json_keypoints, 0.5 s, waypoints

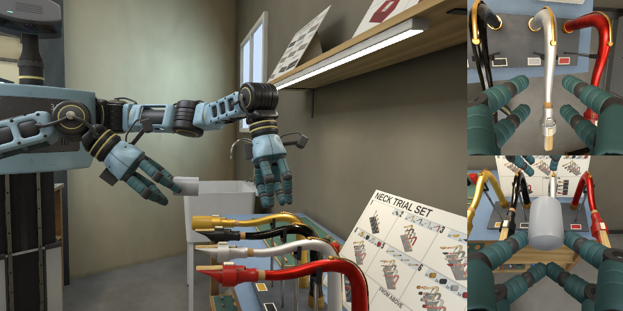R 565 74 304, 49 62 -61, 79 -62 1, 30, tips 19 -22 131, 19 24 131, -19 7 126, -19 -5 125. L 693 249 286, 28 -5 -96, 74 -63 25, 34, tips 19 25 131, 19 -25 131, -19 -25 131, -19 25 131. Base. Camera 1121 -337 427, -68 73 -7, 73 68 1
{"right": {"points": [505.7, -0.3, 377.5, 544.9, 89.3, 303.6, 584.5, 58.1, 304.0], "thumb": [19.0, -22.2, 130.8], "index": [18.6, 24.4, 130.6], "middle": [-18.6, 6.6, 126.0], "ring": [-18.6, -5.1, 125.5]}, "left": {"points": [659.7, 255.3, 400.7, 713.0, 232.2, 292.3, 673.2, 266.0, 278.9], "thumb": [18.9, 25.2, 131.4], "index": [18.6, -24.9, 131.1], "middle": [-18.6, -25.0, 131.2], "ring": [-18.6, 25.3, 130.9]}, "base": [0.0, 0.0, 0.000]}

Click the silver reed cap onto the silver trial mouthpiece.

{"right": {"points": [507.4, 4.5, 376.7, 552.9, 88.9, 302.5, 580.0, 67.5, 302.8], "thumb": [18.8, -4.5, 125.0], "index": [17.6, -5.4, 118.7], "middle": [-18.6, -1.4, 121.5], "ring": [-18.6, 1.9, 121.8]}, "left": {"points": [661.7, 259.8, 398.7, 714.4, 236.4, 290.2, 675.1, 270.2, 276.9], "thumb": [18.9, 25.2, 131.3], "index": [18.6, -25.0, 131.1], "middle": [-18.6, -25.1, 131.1], "ring": [-18.6, 25.4, 130.9]}, "base": [-2.0, -9.2, -0.023]}
